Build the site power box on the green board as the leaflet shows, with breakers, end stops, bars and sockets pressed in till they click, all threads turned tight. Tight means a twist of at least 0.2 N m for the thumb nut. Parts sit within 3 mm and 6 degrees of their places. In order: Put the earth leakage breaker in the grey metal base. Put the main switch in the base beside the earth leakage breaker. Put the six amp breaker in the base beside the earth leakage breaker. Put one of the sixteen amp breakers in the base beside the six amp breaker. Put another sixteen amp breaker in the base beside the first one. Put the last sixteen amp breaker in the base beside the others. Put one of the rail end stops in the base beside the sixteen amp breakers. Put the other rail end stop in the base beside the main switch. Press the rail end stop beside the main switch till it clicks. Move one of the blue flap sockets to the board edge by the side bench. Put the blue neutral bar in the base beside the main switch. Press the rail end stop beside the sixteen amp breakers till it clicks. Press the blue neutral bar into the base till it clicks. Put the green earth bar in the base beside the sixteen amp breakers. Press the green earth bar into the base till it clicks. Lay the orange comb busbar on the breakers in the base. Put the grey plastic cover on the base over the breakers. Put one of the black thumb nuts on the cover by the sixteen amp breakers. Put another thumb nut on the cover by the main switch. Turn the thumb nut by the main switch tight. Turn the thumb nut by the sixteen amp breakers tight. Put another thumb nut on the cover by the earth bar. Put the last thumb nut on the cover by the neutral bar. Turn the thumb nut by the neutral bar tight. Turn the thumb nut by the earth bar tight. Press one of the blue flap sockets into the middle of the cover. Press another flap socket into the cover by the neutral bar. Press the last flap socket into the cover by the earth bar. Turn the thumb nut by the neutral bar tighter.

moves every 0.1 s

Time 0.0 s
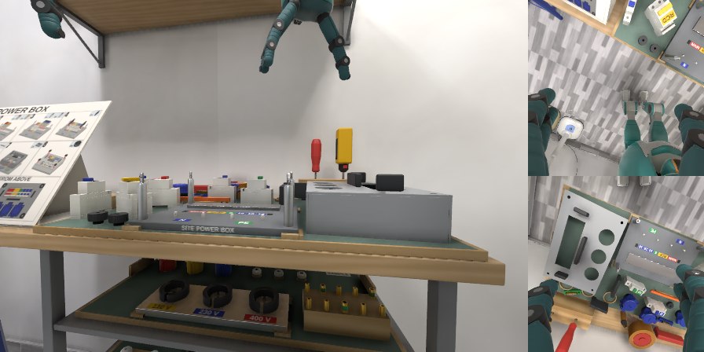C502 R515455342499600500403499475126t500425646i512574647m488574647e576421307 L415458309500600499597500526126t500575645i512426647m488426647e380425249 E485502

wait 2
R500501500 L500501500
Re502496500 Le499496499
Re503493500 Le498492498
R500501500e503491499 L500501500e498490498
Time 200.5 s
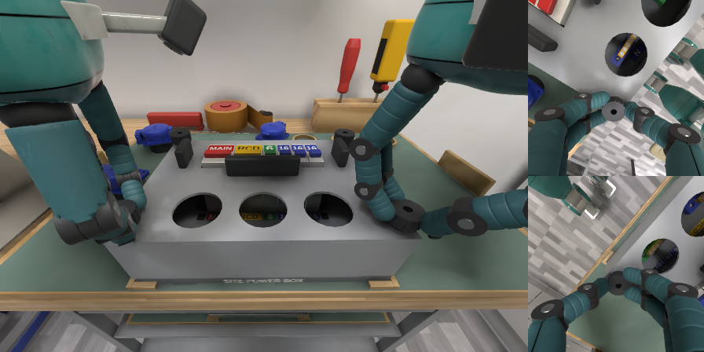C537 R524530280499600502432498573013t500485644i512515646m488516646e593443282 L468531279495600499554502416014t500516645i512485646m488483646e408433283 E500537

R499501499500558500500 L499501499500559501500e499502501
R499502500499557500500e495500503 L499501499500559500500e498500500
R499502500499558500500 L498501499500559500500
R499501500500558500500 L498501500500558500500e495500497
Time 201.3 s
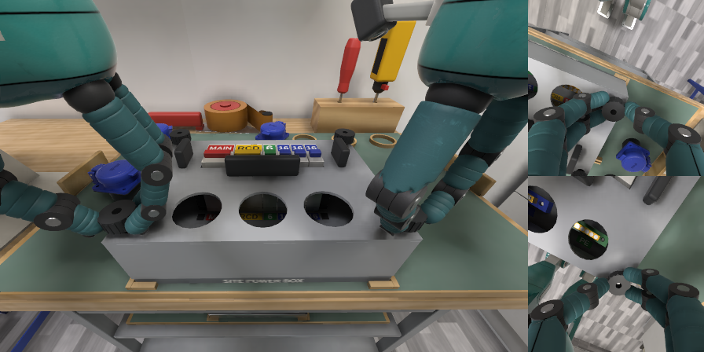C537 R523530280502600501588498548015t500484644i512516646m488517646e591442284 L467531279500600505404501473016t500516645i512484646m488482647e403434281 E500537

R500501500500512500500t500497500i500503500m500503500 Lt500504500i500497500m500497500
L500501500t500503500
hold
R500500499500496500500 L500500500499496500500t500501500i500498500
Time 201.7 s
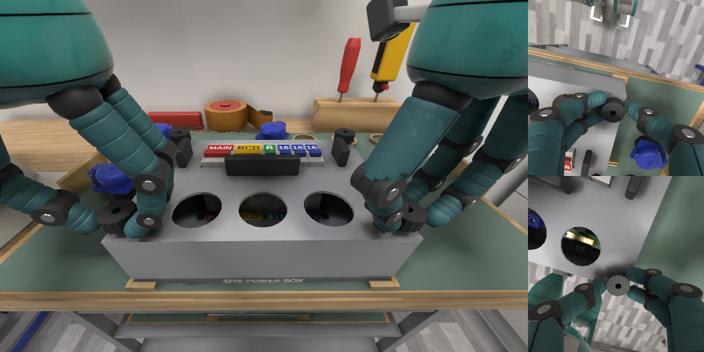C537 R523530280502600501592498538020t500481644i512519646m488519646e590442284 L467532279500600505402501483022t500520645i512482646m488480647e403433281 E500537

R501499500499477501500 L501498501497476500500t500501500
R502499500499456502500 L501497501495454500500t500502501e502498500
R501499500500447501500t500499500i500501500 L501498501496444500500
R501500500500445500500 L501499500499443500500e501498500
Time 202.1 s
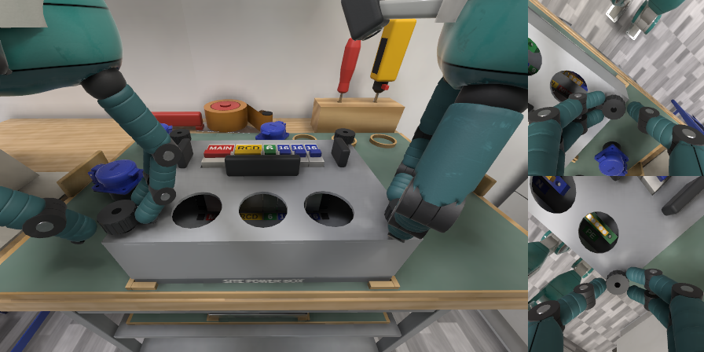C537 R524529280500600501558500581022t500481644i512519646m488520646e592443283 L467531279499600500428499431025t500522646i512480646m488479647e404433281 E500537

R501500500500445500500 L500500499500443500500i500499500e502498500
R501500500500445500500t500499501 L500500499500442499500
R501500500500445500500t500498501m500501501e500499500 L501500500500442499500e502496498
R500500500500445500500 L501500500500442500500
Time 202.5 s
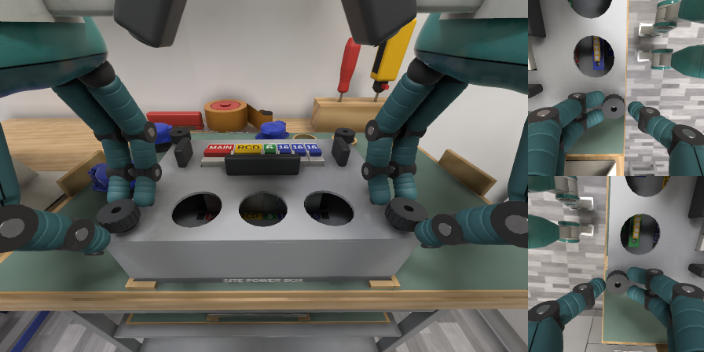C537 R524529280500600501478499598023t500479645i512520646m488520646e593443283 L467530279500600499506499400026t500522646i512479646m488479647e404432281 E500537

R500500500500445500500 L501500500500442501500
R501501501500445500500 L501501501500443500500e503497500
R501501501500445500500 L501500501500443500500
R500500501500445499500e499498500 L501500501500442500500
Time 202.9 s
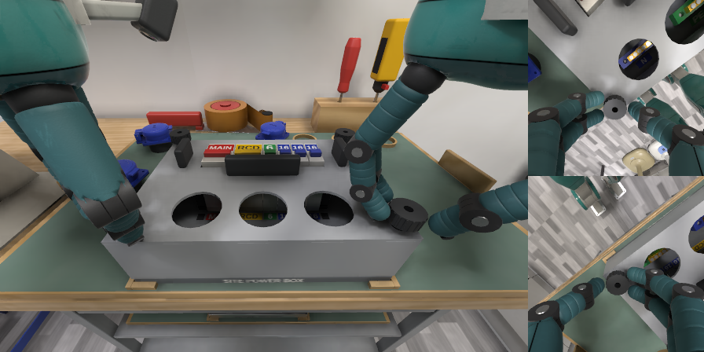C537 R524529280499600500413499549025t500479645i512520646m488521647e594444282 L468530279500600499581500441026t500522646i512479646m488479647e405431281 E500537

R500500501500445499500 L500501500500442500500
R500500501500445500500 L499500501501442500500e502496499
R500501500500445500500i500501501 L499501501500443500500
R500500501500444500500e500499500 L500500501500442500500e503496500
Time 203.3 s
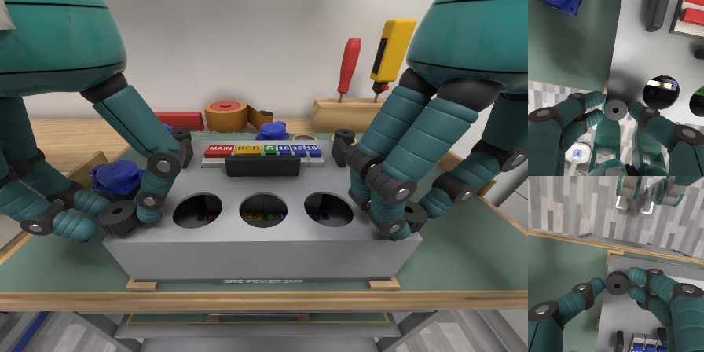C537 R524530281500600500405500468025t500479645i512520646m488521647e594444283 L467531280500600500597500525026t500522646i512479646m488479647e406430281 E500537

R499500501500445500500 L500500500500442500500
R499500500500445500500 L500500500500443500500e503495499
R500500500500445500500 L499500500500443500500
R500500500500445500500 L500499501500443500500
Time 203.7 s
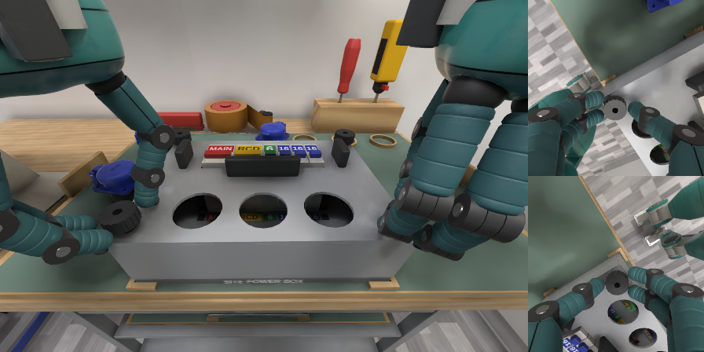C537 R524530281500600500461500408025t500479645i512521647m488521647e594444283 L467531280499600500543500590026t500522646i512479646m488479647e407428280 E500537

R499500500500445500500e499500501 L499500500500442500500e503496500
R499500500500445500500 L499500500500442500500
R499500499500445500500 L499500500500443500500e504496499
R499500500500445500500 L499500500500442500500t500495500i500503501m500504500
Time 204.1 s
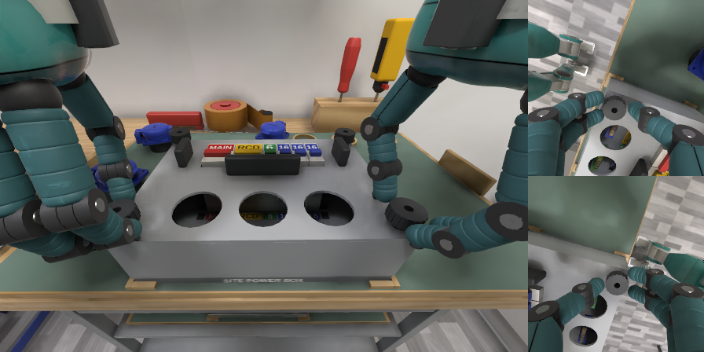C537 R524529281500600500542500409025t500479645i512521647m488521647e593445283 L467530280499600500458500591026t500522646i512479646m488479647e408426280 E500537

R499500500500445500500e499500500 L500500499500442500500t500494500i500504501m500505500e504495499
R500500499500445500500t500504501i500495500m500495500 L500500499500447500500t500494500i500504500m500505500
R500500499501445500500t500504501i500494500 L500500500500468500500t500498500i500506500m500505500
R500501499500449500500t500505500i500494500m500494500e500500500 L500501500500495500500t500495498i500503499m500504499
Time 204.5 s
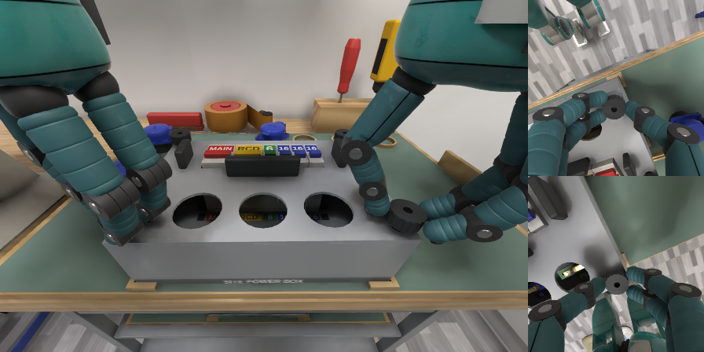C537 R524530280500600500596500471020t500481646i512518647m488518647e593446283 L467531280499600500409499541017t500517646i512483647m488483647e409425279 E500537

R500500500500470500500t500503499i500497499m500498499 L500500500500524500500t500490495i500506497m500506497
R500500500500496500500t500507497i500496498m500496498 L500500500500545500500t500486494i500508496m500509496e498503501
R500500500500523500500t500511495i500492497m500492497 L500500500500554500500t500488495
R500499501500544500500t500513494i500491496m500490496e500498500 L501500500500557500500t500487495i500509497m500510497e498503501
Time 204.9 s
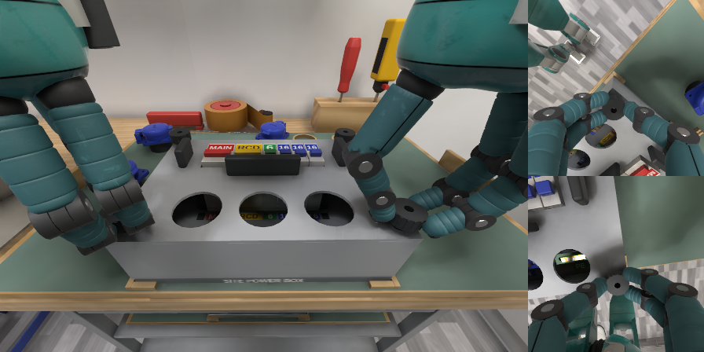C537 R524529280500600500598500482015t500483645i512515646m488516646e593445283 L467531280499600500445500583014t500516645i512485646m488484646e408426280 E500537

R500499501500555500500t500508497i500495498m500494498 L501500500500558500500
R501499501500558500500t500509497i500494498m500494498 L501500499500559500500
R501499500500558500500t500510497i500493498m500493498e501498499 L500500499500559500500e498503501
R501499500500558500500t500512495i500492497m500492497 L500500499500558501500
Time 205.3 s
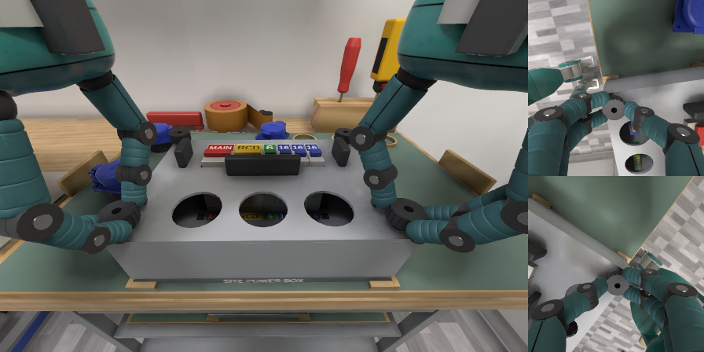C537 R524530281500600500551500414014t500483645i512515646m488515646e593445283 L467531280500600500530500595014t500516645i512485646m488485646e407428280 E500537

R501499500500559500500m500491497 L500500499500558501500
R501499500500559500500t500513495i500491497m500490497e500497499 L500500499500559500500e498503500
R501499499500559500500 L500500499500559500500
R501499499500558500500 L499500499500558500500
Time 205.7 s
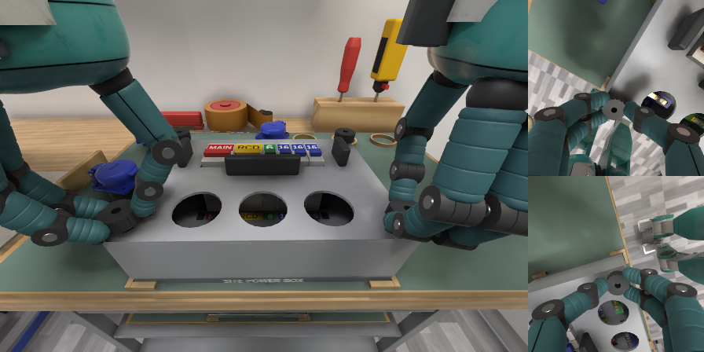C537 R524530281500600500465500406014t500484645i512515646m488515646e594444283 L468531280500600500593500537014t500516645i512485646m488485646e407429281 E500537

R501499499500559500500e500498499 L499500499500559500500e498502500
R500499499500559500500 L499500499500559500500
R500499499500558500500 L499500499500559500500
R500500499500558500500e500497499 L499500499500558500500e498502500
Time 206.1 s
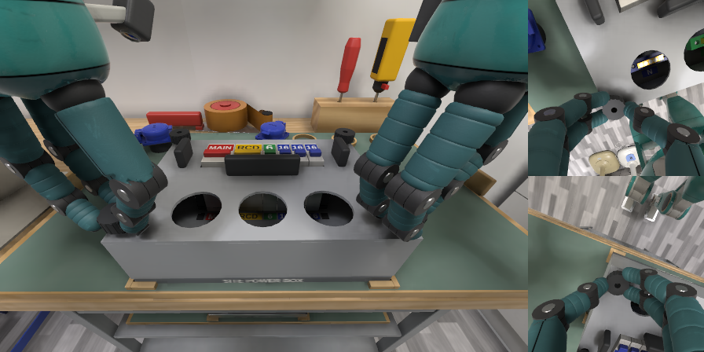C537 R524530281500600501409500459014t500484645i512515646m488515646e594444283 L468531279500600500592500461014t500516645i512485646m488485646e405431281 E500537

R500499499500558500500 L499500499500558500500
R500499499500558500500 L499500500500558500500
R499500499500559500500e500498500 L498500500500559500500e498502500
R499499499500558501500 L498500500500558500500
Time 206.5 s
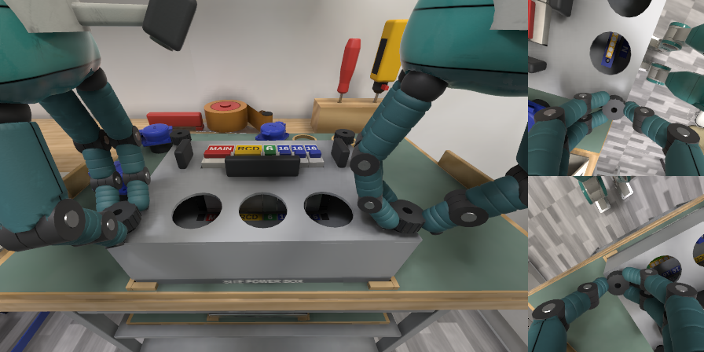C537 R524530280500600501416500554014t500484645i512515646m488515647e593444283 L467531279500600499517499401014t500516645i512485646m488485646e404432281 E500537

R499499499500559501500 L499500500500559500500
R499500500500559500500e498498501 L499500501500559500500e499501500
R499499500500558500500 L499500501500558500500
R499499500500558500500 L499500501500558500500t500490496i500506498m500507497
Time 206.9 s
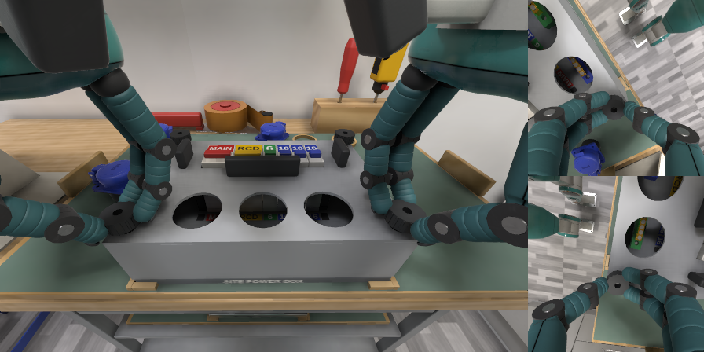C537 R524530280500600501489499599014t500484645i512515646m488515647e593443283 L467531279499600499434499425014t500516645i512485646m488485646e404433281 E500537

R499500500500559500500e498498500 L500500501500558500500t500497499i500502499m500502499e499501501
R499499500500559500500t500509496i500493497m500493497 L500500501500555500500t500501500i500499500m500499500
R499499501500558501500t500503499i500498499m500497499 L500500500500534500500t500502500i500498500m500498500
R500500501500554501500t500499500i500501500m500501500e500498500 L500500500500512500500t500503500i500497500m500497500
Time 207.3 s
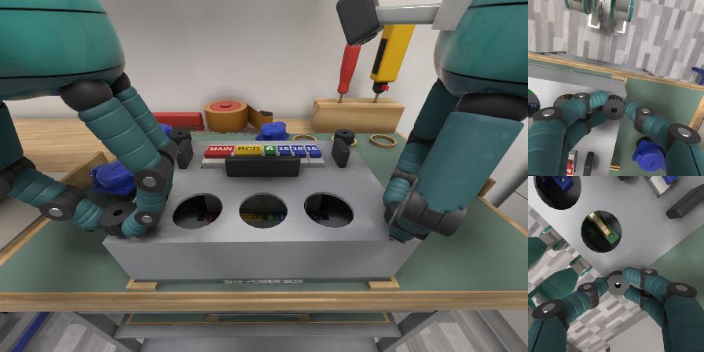C537 R524530280500600501570500571014t500483645i512515646m488515647e592444283 L467531280499600499401499488017t500518646i512483646m488483647e403435281 E500537

R500499500500534500500t500498500i500502500m500502500 Lt500503500i500496500m500496500
Rt500497500i500504500m500504500 Lt500503500i500497500
R500500500500502500500t500496500i500504500m500504500 Li500499500
Ri500504500
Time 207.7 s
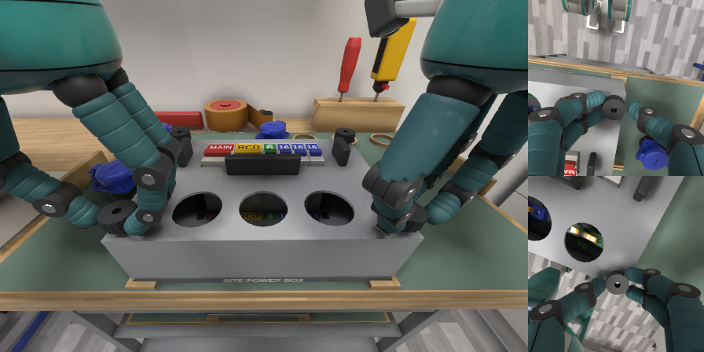C537 R524529280500600501588500547021t500480646i512518646m488518647e592442283 L467531279499600500400499490024t500521646i512480646m488480647e403434281 E500537

R500500500t500498500m500502500 L500500500t500501500i500499500
R500500500500496500500 L500500500500496500500
R500500500500475500500m500501500 L500500500500476500500e502496499
R500500500500453500500 L500500499500456500500
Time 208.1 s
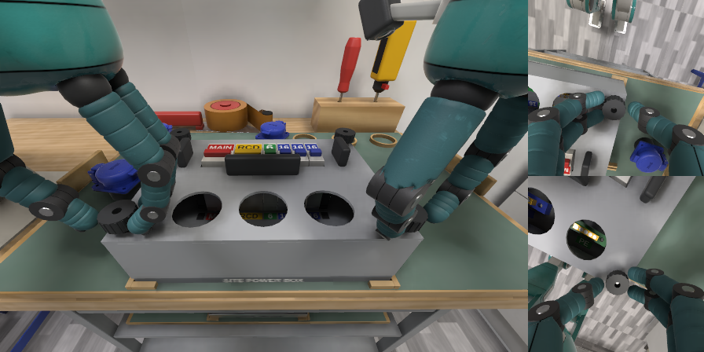C537 R524530280500600500580500561025t500478646i512521647m488520647e592442283 L467531279499600499403499474025t500522646i512479646m488479647e403434281 E500537

R500499500500444500500 L500500499500447500500
R501500499500442500500 L500501499500445500500e502498500
R501500500500441500500 L501500500500445500500
R501500500500442500500e500499500 L502499500500446500500e503496500
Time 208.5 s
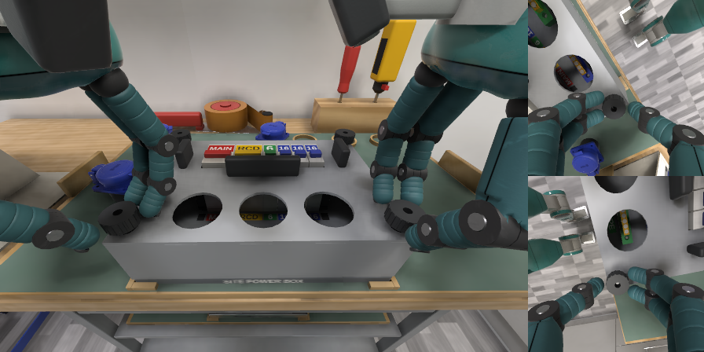C537 R524530280500600500504500600026t500478646i512521647m488521647e593444283 L467531279499600499453499412025t500522646i512479646m488479647e404433281 E500537

R501500500500442500500 L501500500500445500500
R501500500500442500500 L500500500500445500500e502497499
R501500500500442500500 L500499500500445500500
R500500501500442500500 L501499500500445500500
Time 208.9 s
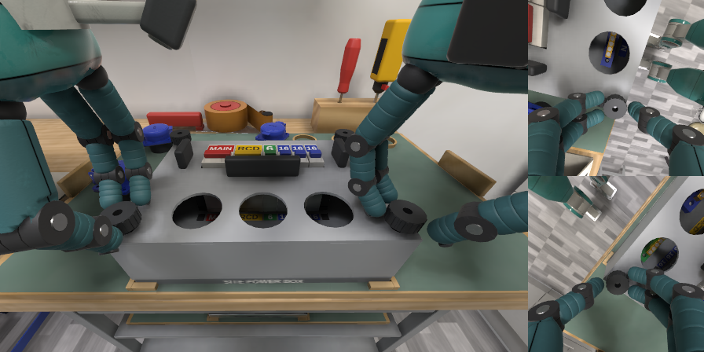C537 R524530280499600500426499567026t500478646i512521647m488521647e594444282 L467531279500600499534500406025t500522646i512479646m488479647e405432281 E500537

R500501501500442500500e499500501 L501501500500445500500e503497501
R500500501501442500500 L500500501501445500500
R500499501501442500500 L500500500500445500500
R500499501500442500500 L500499501500445500500e503496499
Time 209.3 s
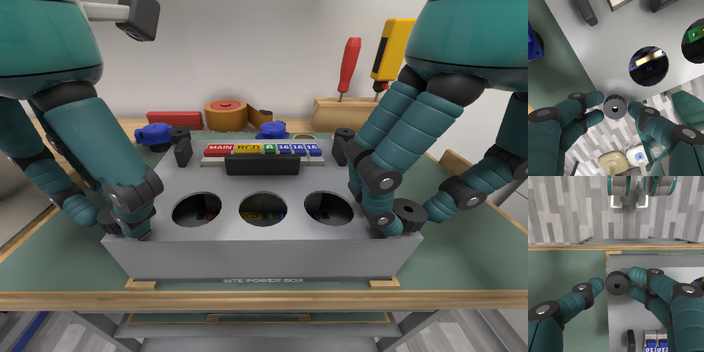C537 R524529280499600501401499485026t500478646i512521647m488521647e594444283 L467531279500600500593500462025t500522646i512479646m488479647e405431281 E500537

R500500501500441499500 L500500501500445500500
R500500501500441500500e498499500 L500500501500445500500
R499500500500442500500 L500500500500445500500
R499500500501442500500 L500500500500445500500e504496499
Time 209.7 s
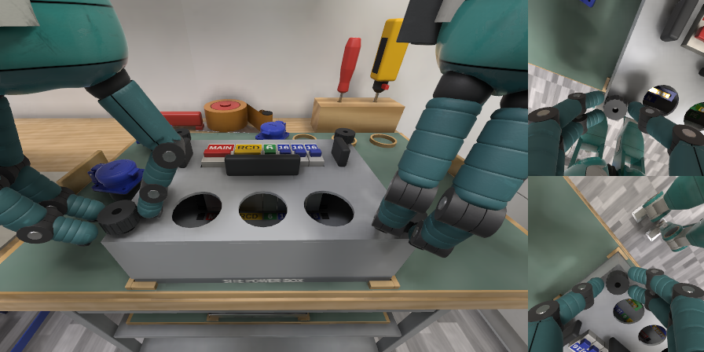C537 R524529281500600500449500414026t500478646i512521647m488521647e594444283 L467531280500600500590500544025t500522646i512479646m488479647e406430281 E500537

R499501500500441500500 L500501500500445500500
R499500500500442500500 L500500501500445500500
R500500500500442500500e499500501 L499500501500445500500e503496499
R499500500500442500500 L499500501500445500500
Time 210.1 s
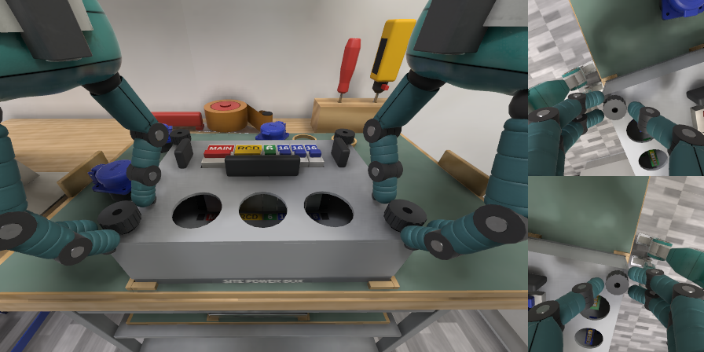C537 R524530281500600500535500407026t500478646i512521647m488521647e593445283 L467531280500600500527500596025t500522646i512479646m488479647e407428280 E500537

R499500499500442500500 L499500500500445500500
R500500499501442500500t500505500i500496500m500495500e499500500 L499499500500445500500e503495498
R500500499501442500500t500506500i500495500 L499500499500445500500
R500500499500446500500i500495500m500495500 L500500499500445500500t500496500i500503500m500504500
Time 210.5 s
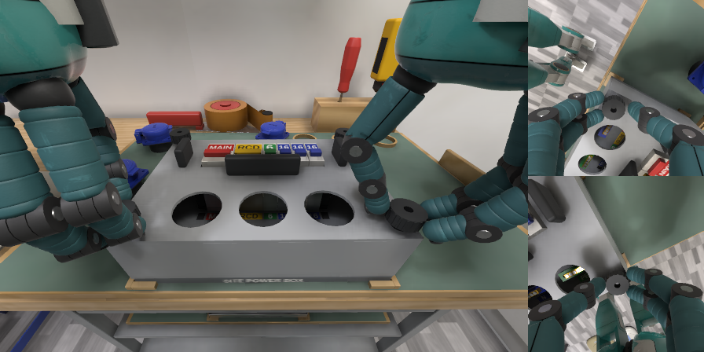C537 R524529281500600501591500458022t500480646i512520647m488519647e593445283 L467531280499600500456500590025t500522646i512479646m488479647e408426280 E500537

R500500499500468500500t500504500i500495500m500496500 L500500499500445500500t500495500i500504500m500505500e504496499
R500500500500495500500t500505498i500498499m500497499 L500500500500449500500t500495500i500504500m500505500
R500500501500523500500t500510496i500494498m500494498 L500500500500470500500t500496500i500504500m500505500
R500501501500544500500t500514494i500492496m500490496e499498500 L500501500499496500500t500499500i500499500m500501500
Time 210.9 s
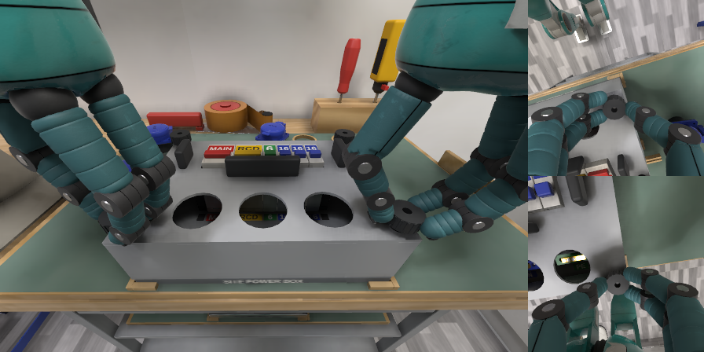C537 R523530280500600500598500480015t500483646i512516646m488516647e593446283 L467531280499600500405499532018t500518646i512483646m488483647e409426280 E500537

R501500501500554500500t500511495i500494497m500492497 L500500500500524500500t500494498i500503499m500503499
R501500501500558500500t500510496i500493498 L500500500500545500500t500490496i500506498m500507497e499500500
R501500500500559500500t500511496m500492497 L500500500500555500500t500486494i500510497m500510496
R501499500500558500500t500512496i500492498m500491497e500497500 L501500500500557500500t500489496i500507498m500508497
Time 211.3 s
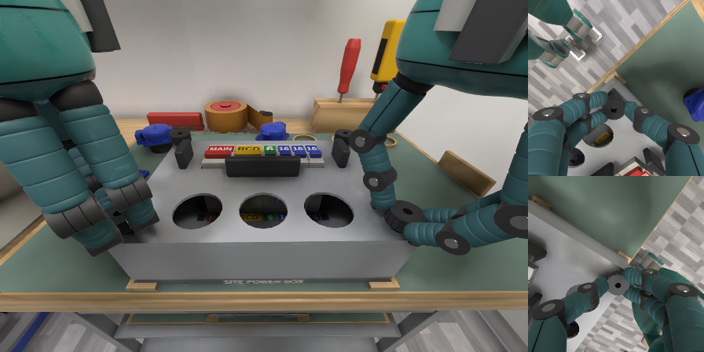C537 R524530281500600501549501413014t500484645i512516646m488515646e593446283 L467531280499600500438500578014t500516645i512484646m488485646e409426280 E500537

R501499500500558500500t500513495i500491497m500490497 L501500500500558500500t500488495i500507498m500509497
R501500499500559500500 L500500499500559500500e499503501
R501500499500559500500e501498499 L500500499500559500500
R501500499500559501500 L500500499500559501500
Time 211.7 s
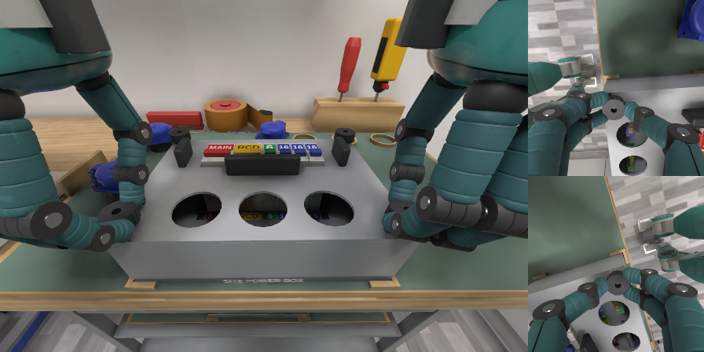C537 R524530281500600500463500407014t500484645i512515646m488515647e593444283 L467531280500600500521500598014t500516645i512484646m488485646e408428280 E500537

R501500499500558500500 L500500499500558500500
R501500499499559500500e500498500 L500500499500558500500e497504501
R500500499500558500500 L500500499500558500500
R500499498500558500500 L499500499500559500500e499502500
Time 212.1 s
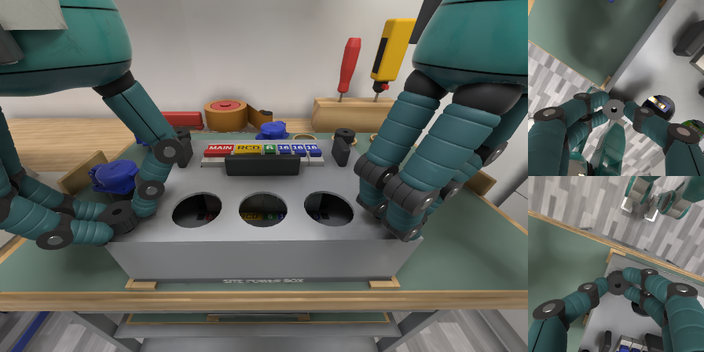C537 R524530281500600500405500470014t500484645i512515646m488515647e593444283 L468531280500600500589501545014t500516645i512484646m488485646e407430281 E500537

R500500499500559500500 L499500499500559500500
R499500499500559500500e499498500 L499500499501559500500
R499500499500558500500 L499500499500558500500
R499500499500559500500 L499500499500559500500e498502500
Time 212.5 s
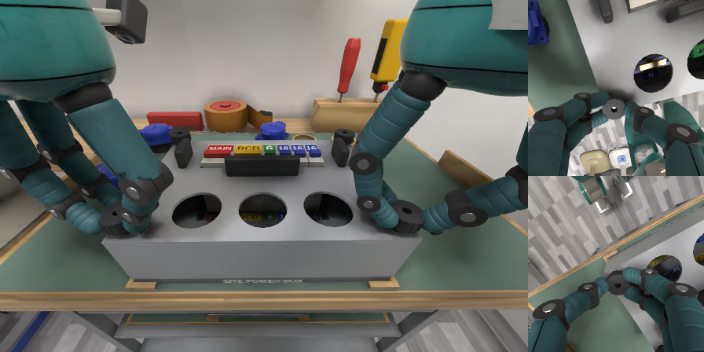C537 R524530280500600500416500555014t500484645i512515646m488515647e593444283 L468531279500600500591500459014t500516645i512484646m488485646e406431281 E500537

R499500499500559500500 L499500500500558500500
R499500500500558500500e499497500 L498500500500558500500e498502500
R499500500500558501500 L498500500500559500500
R499500500500558500500 L499500500500558500500e498502500
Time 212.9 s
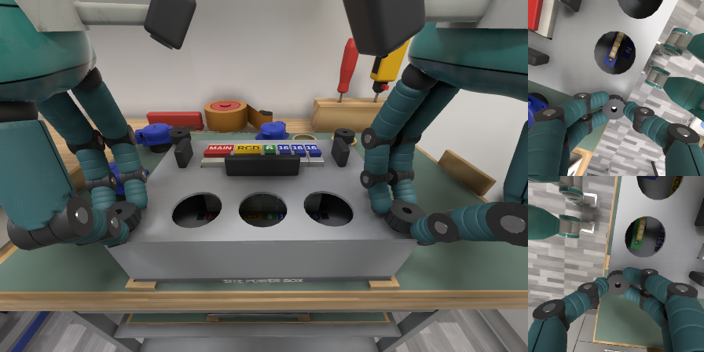C537 R524530280500600500490500599014t500484645i512515646m488515647e593443283 L467531279500600500526500403014t500516645i512484646m488485646e405432281 E500537

R499500500500559500500 L499500501500559500500
R499500501500559500500t500510496i500494498m500492497e498497500 L499500501500559500500e498501500
R499500501500558500500t500503499i500498499m500497499 L499500501500558500500
R499500501500554500500t500499500i500501500m500501500 L499500501500558500500t500491497i500505498m500506498
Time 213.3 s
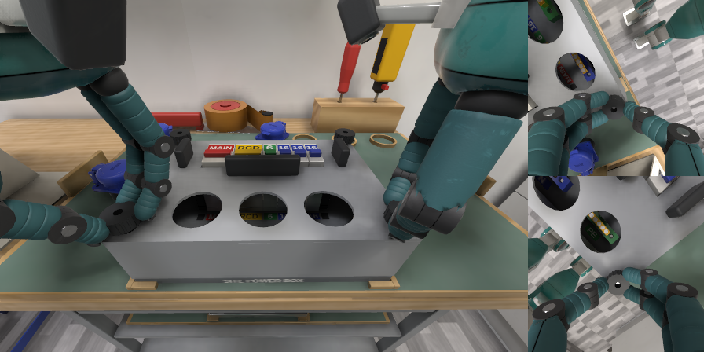C537 R524530280500600500571500570014t500484646i512516646m488515647e592443283 L467531279500600500441500419014t500516645i512484646m488485646e404433281 E500537

R500500501500534500500t500498500i500502500m500502500 L500500501500558500500t500497499i500502499m500502499e499501500
Rt500497500i500503500m500503500 L500500501500555500500t500501500i500499500m500499500
R500500500500502500500t500496500i500505500m500504500 L500500500500534501500t500502500i500498500m500498500
Ri500504500 L500500500500512500500t500503500i500497500m500497500
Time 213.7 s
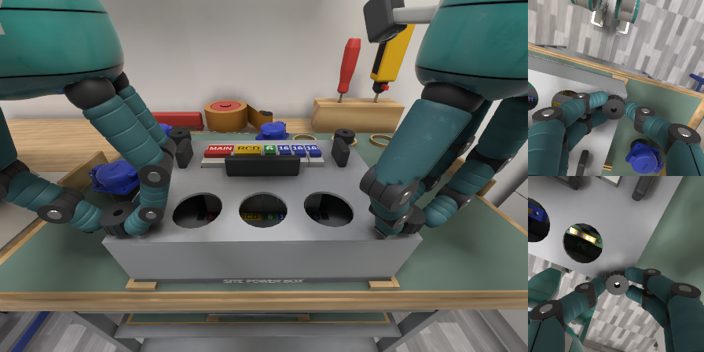C537 R524530280500600500589500546021t500480646i512519646m488518647e592443283 L467531280499600500402499479017t500517645i512483646m488484647e403434281 E500537

Ri500502500m500503500 L500500500500502500500t500503500i500497500m500497500
Li500497500m500497500
R500500499500496500500 L500500500500496500500i500499500
R501500499500477500500 L500500500500477500500t500502500
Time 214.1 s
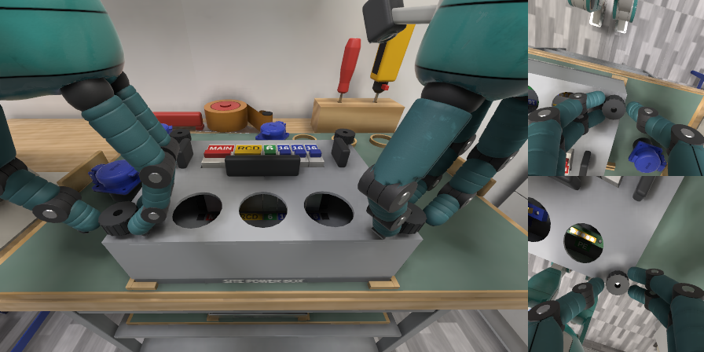C537 R524530280500600500588500548025t500478646i512521646m488521647e592443283 L467531280499600500402499479023t500520645i512480646m488480647e403434281 E500537

R501500500500456500500e500499499 L500500499500457500500i500499500m500499500e502497500
R501500500500446500500 L501500499500449500500
R500500500500445500500 L501500499500447500500m500499500e503496500
R500500499500445500500 L501500500500446500500
